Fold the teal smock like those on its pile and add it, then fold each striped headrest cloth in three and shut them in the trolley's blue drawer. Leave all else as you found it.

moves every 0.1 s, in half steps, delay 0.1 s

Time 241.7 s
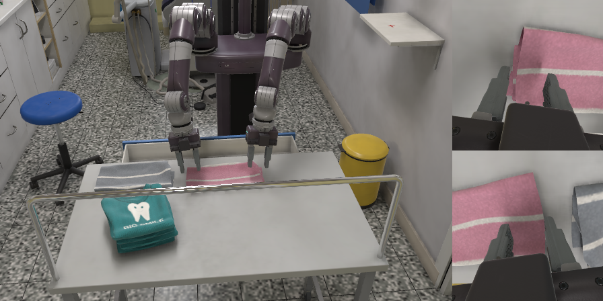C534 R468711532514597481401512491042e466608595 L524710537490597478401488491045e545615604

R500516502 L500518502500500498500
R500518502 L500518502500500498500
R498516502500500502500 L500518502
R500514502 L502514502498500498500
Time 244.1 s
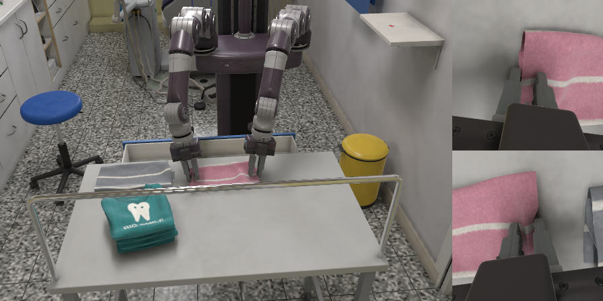C534 R470720533522596481402520491013e464616593 L520719537481596478403479491013e545621602

R506502502501500488500 L492504501499500512500
R506500500501500490493 L494504500499500508493
R508502501500500494493 L492504499500500504493
R506500500 L496502502
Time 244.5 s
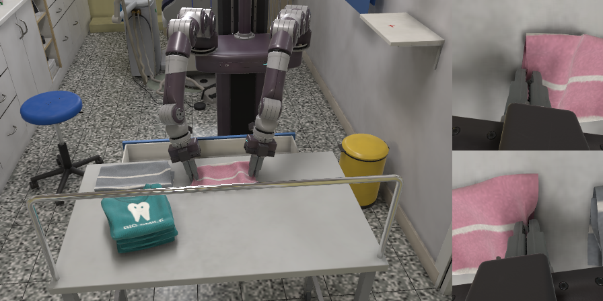C534 R471720533527595482404526491006e462617593 L519718536477595477404475491007e546621602

hold
hold
R502500502500500500490
R502500502
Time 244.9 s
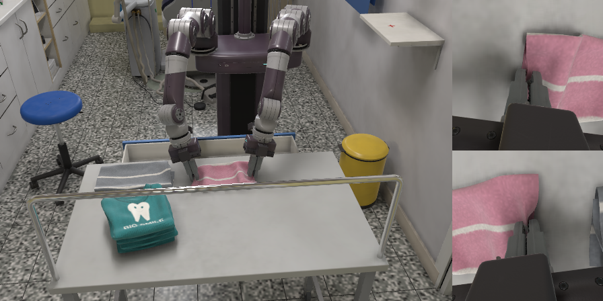C534 R472720533527595482404526491005e462617593 L519718536477595477404474491007e546621602

hold
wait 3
R500496500 L502496502500500500500
R500488500 L504488504
R498480502 L504480502
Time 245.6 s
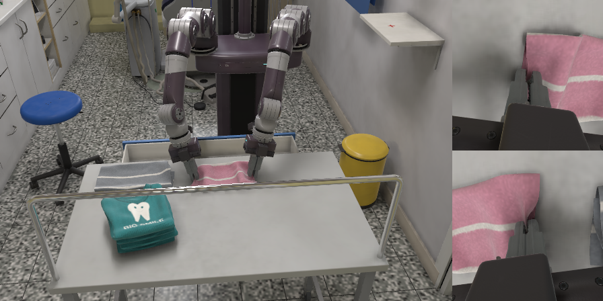C534 R472719533527594482404526491003e462616593 L519718537477594477404474491006e546620602

R498474502 L504474502
R500470502 L504470504500500500495
R500468502 L506470502
R500474502 L506476502
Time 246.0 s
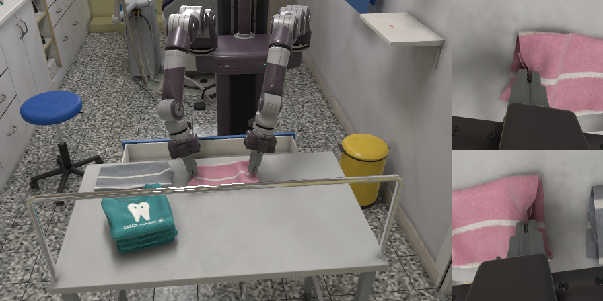C534 R471714533527595482404526491003e462611595 L519713537477594477404474491003e547615603

R500480502 L504482502
R500488502 L502490502
hold
hold
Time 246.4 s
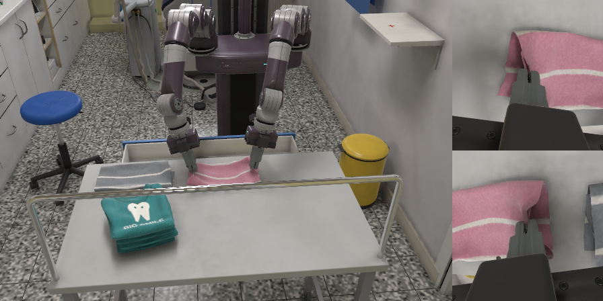C534 R471711533527595482404526491003e462610595 L520710537477595477404474491003e547614604

hold
hold
hold
L504496502
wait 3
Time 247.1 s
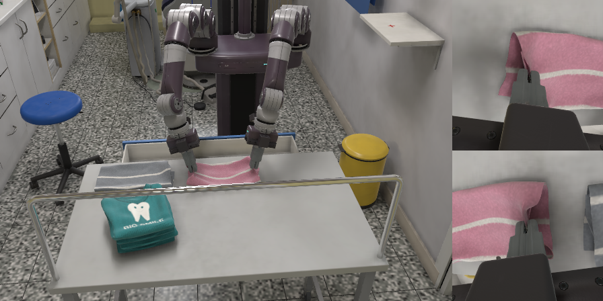C534 R471711532527595482404526491003e462610595 L520710537477595477404474491003e547613604

R502484502 L504484504
R502466504 L506466504
R503450506 L508452505
R503444506 L508444505
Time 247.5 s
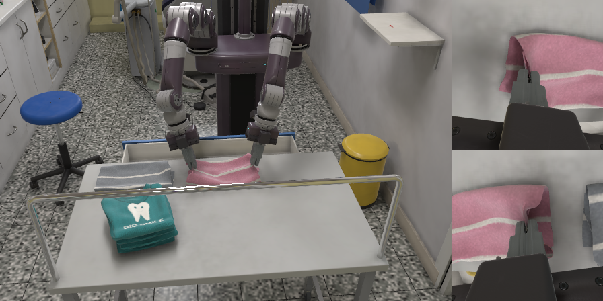C534 R471705533527595482404526491003e463605597 L521704537477594477404474491003e548609605

R504438504 L507438507
R504438504 L509436507
R505440506 L509440507
R505444508 L511446507
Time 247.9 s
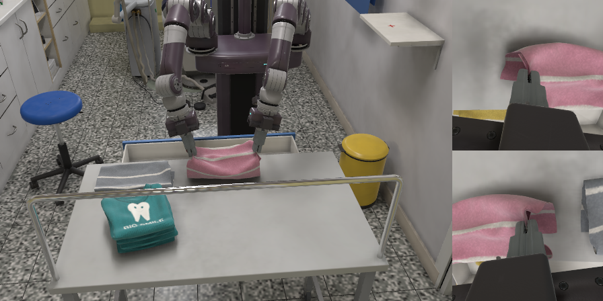C534 R471691534527595482404526492003e463596600 L522690538477594477404474491003e549599608

R507448513 L513450511
R511452517 L513452517500502500500
R516454525 L516452523
R517454532500502500500 L518454530
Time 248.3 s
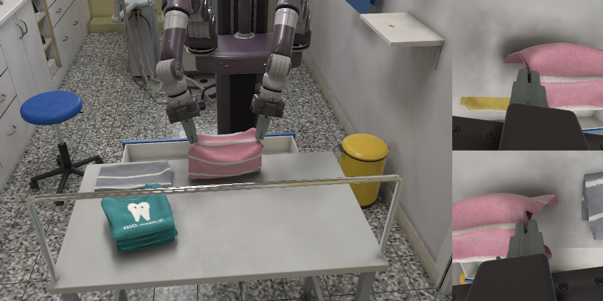C534 R474681537527595481404526492003e465588605 L525680542476594477404474492003e552591613

R519456538 L519458536
R521462542 L521464540502502500500
R521472544 L521472540
R522482546 L521480542
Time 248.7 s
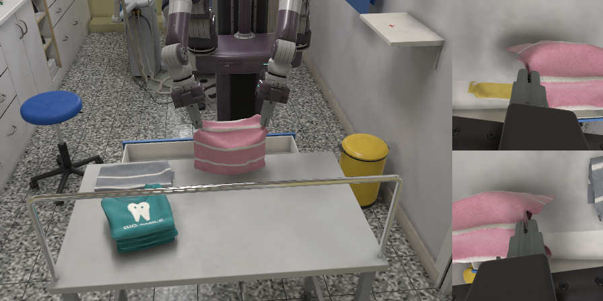C534 R477674545527594481404526492003e467579613 L529674549476594477404474493003e554582619

R522490550502502500500 L520490546500502500500
R522494554 L522496552
R523498562500502500500 L525498558
R526498570 L527498566502502498500
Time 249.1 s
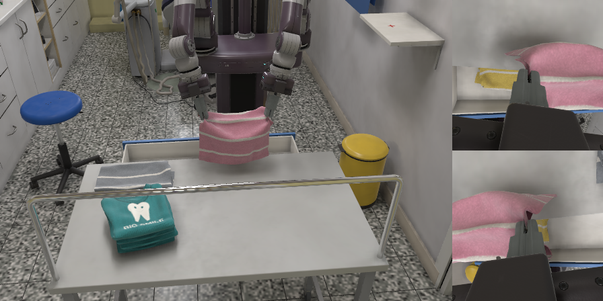C534 R482673556526594481404526494003e470572620 L533673559476594477404474494003e557575626

R526498574500502500500 L526496570
R524498576 L526498572502502500500
R524498574502502500500 L524498570502502500500
R522498570 L521500568
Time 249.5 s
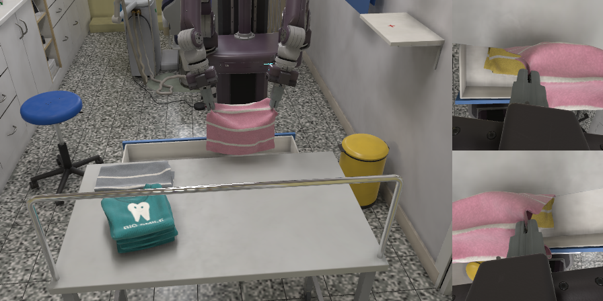C534 R487673572526594480403525495003e472566630 L538672574476594478404474495003e560568634

R517500564 L517500562500504500500
R511500559502502500500 L514500555
R508504551 L510504549
R506510547 L507510543
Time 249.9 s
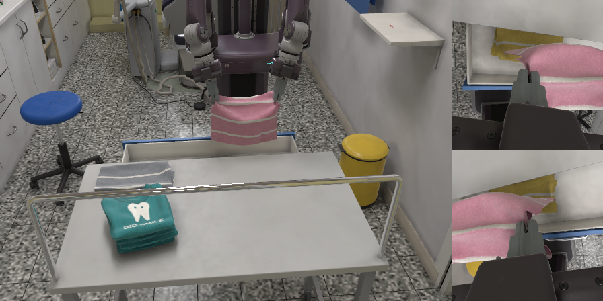C534 R490673584526595480403525497003e474563637 L541673586475594478404474497003e562564641

R505518543 L505518541
R505526541 L505526539502502498500
R505532539 L505532539
R503538538 L503538536500502500500
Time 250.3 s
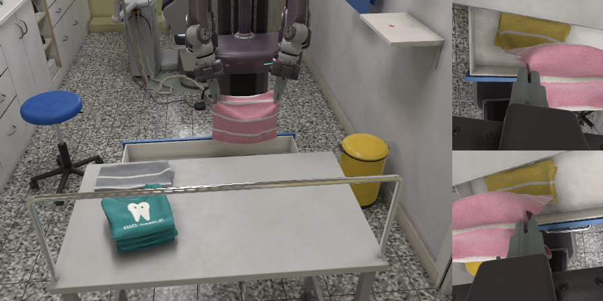C534 R491680593526595480403526497003e474564639 L542679595475595479403474497003e562565642

R501540536500502500500e500522496 L503540536e499516490
R501540534 L503540534
R502538530 L504538528
R502534528 L504536526
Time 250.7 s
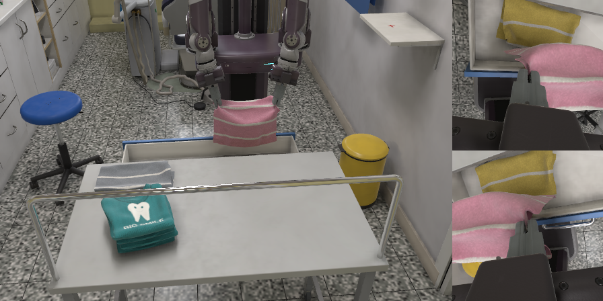C534 R491689600526595480403526497003e475570639 L542688601475594479403474498003e561570641

R502528524 L504528524500502500500
R500522520500502500500 L502522520
R499512512
L500502504
